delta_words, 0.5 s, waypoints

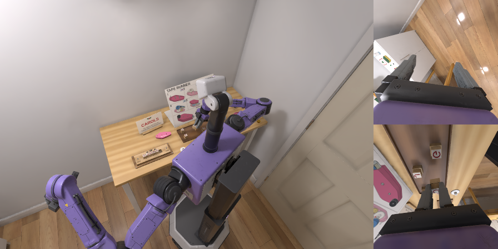R 113 1055 893, -32 92 -21, 53 0 -85, 19. L -494 857 261, -40 91 -5, 86 36 -36, 94. Base. Camera 1142, 3 76 65, 100 -4 0

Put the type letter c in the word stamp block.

R left 20 up 29 away 3 tipaway 8 cw 1 tipright 5 close 19 L right 0 B500500500
